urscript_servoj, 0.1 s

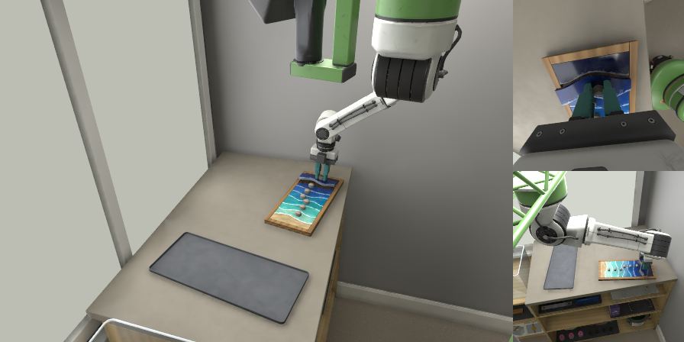R joints 86 75 -128 89 72 -50 -83, 672 -380 51, 6 2 -100, -99 -13 -6, 21. Torso joints 595. Base. Camera 145 760 802, 51 -70 -50, -82 -57 -4
servoj([1.4997, 1.3166, -2.2309, 1.5594, 1.2625, -0.8723, -1.4539])
rq_move(199)
set_torso([0.595])
set_base([0.000, 0.000, 0.0000])

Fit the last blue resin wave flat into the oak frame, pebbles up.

servoj([1.4961, 1.3054, -2.2344, 1.5500, 1.2547, -0.8682, -1.4514])
rq_move(224)
set_base([0.000, 0.000, -0.0001])
